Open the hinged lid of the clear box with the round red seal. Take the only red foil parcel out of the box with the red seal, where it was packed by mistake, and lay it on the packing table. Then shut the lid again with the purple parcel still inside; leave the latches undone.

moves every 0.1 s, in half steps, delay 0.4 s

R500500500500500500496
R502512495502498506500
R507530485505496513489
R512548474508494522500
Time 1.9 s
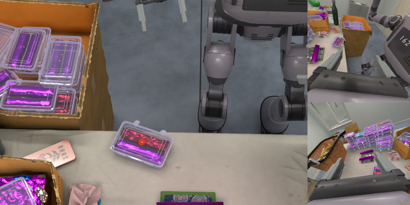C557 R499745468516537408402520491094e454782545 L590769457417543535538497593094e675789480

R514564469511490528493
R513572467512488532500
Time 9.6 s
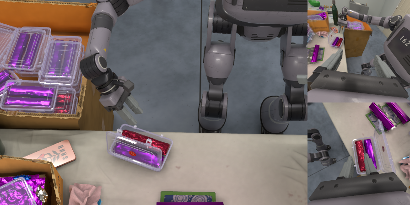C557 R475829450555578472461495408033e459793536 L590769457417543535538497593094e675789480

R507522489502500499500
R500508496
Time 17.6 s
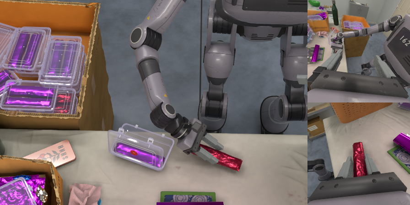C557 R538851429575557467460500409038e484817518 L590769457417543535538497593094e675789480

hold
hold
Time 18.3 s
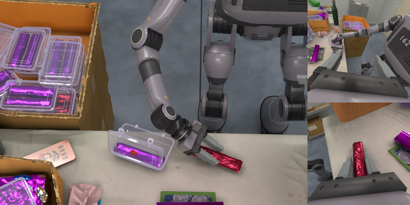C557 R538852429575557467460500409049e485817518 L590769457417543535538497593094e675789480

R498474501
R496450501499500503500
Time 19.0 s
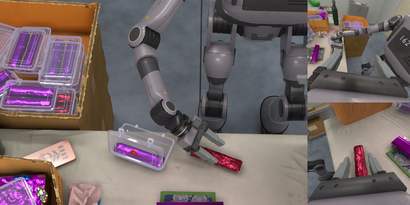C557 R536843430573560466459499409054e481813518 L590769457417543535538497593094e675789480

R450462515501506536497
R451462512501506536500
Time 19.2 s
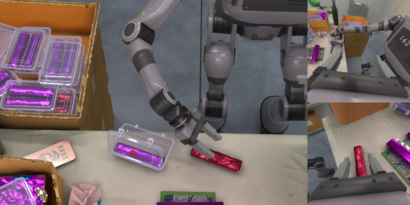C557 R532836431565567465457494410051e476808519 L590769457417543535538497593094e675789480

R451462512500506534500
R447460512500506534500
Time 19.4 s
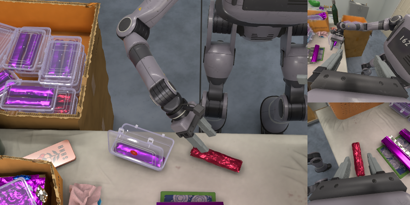C557 R528833432558573464456490411051e474806519 L590769457417543535538497593094e675789480

R444462510501506536500
R433466504500506534500
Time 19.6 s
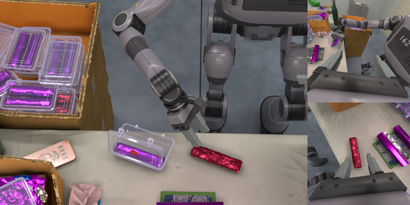C557 R521828434543582463456483412048e470799519 L590769457417543535538497593094e675789480

R423470499500506534497
R410476493499506532500
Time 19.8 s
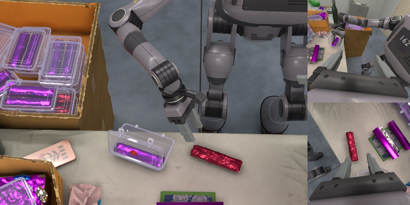C557 R516823436531587462457477413048e468795519 L589769457417543535538497593094e675789480

R405482487501506530496
R406488484500506528500
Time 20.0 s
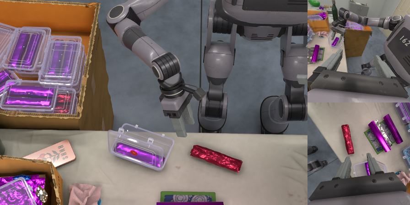C557 R509819436519590462458472414048e467792518 L590769457417543535538497593094e675789480

R410490483499504526500
R427492487500504522500
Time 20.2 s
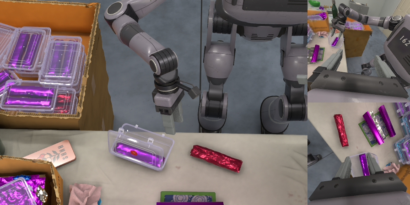C557 R499816436506592461460467415048e465788519 L590769457417543535538497593094e675789480

R445492491499504515500
R470496494501502508500
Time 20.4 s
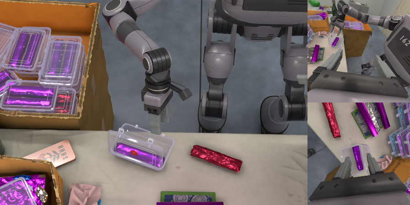C557 R488815435496592462461463415044e465786519 L590769457417543535538497593094e675789480

hold
hold
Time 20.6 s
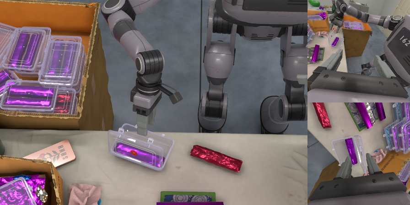C557 R479814433488592462463460416044e464785519 L589769457417543535538497593094e675789480

hold
hold
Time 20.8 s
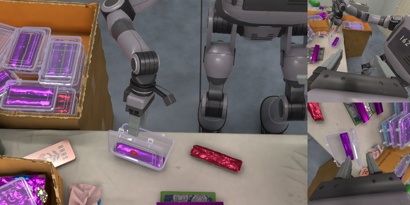C557 R475813433484591463464459416044e464784519 L590769457417543535538497593094e675789480

hold
R503518490
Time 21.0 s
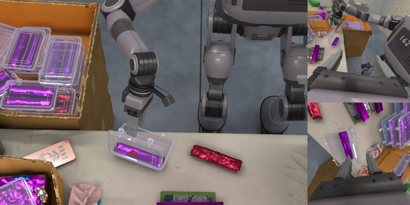C557 R476813433484591463464459416044e464784519 L590769457417543535538497593094e675789480

R504536483498498501496
R501544480
R501540485494500502490
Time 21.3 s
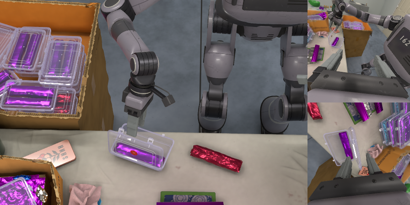C557 R476813433484591463464459416044e464784519 L590769457417543535538497593094e675789480

R502536495489500504500
R504530509485500506494
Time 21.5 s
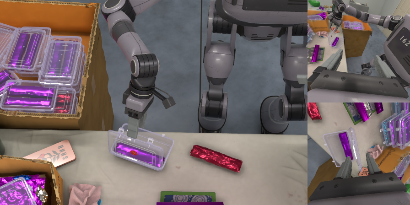C557 R476817431484591462465459416044e465786518 L590769457417543535538497593094e675789480

R507522525479500508500
R513516536476500509500
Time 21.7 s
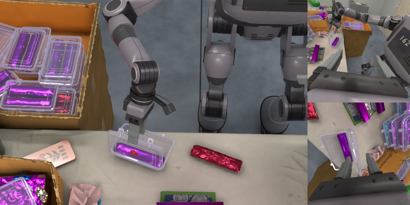C557 R476822429483590461465457417034e465787518 L589769457417543535538497593094e675789480

R516516541476500509500
R518520542477500507500
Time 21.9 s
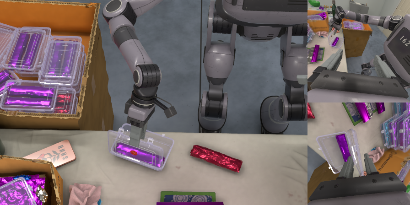C557 R476825430481588456466452419028e464789521 L590769457417543535538497593094e675789480

R517528540481500505500
R514532537487500505503
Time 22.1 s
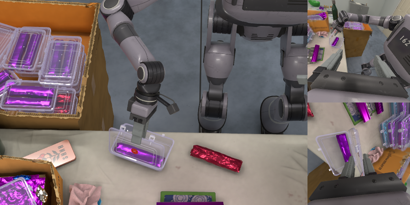C557 R477827433478584450468445423028e462789524 L590769457417543535538497593094e675789480

R513536534491500504500
R511540530494500502508
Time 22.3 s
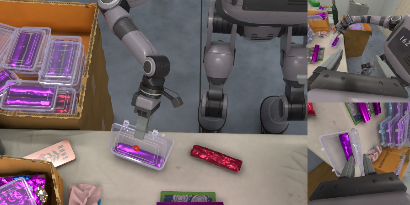C557 R479828437475578442470437428028e460789531 L590769457417543535538497593094e675789480

R508542522
R506540517500502500500
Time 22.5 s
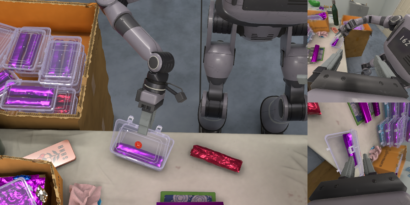C557 R482832442474573437472431433028e457789538 L590769457417543535538497593094e675789480

R504532511
R504522511500500500500
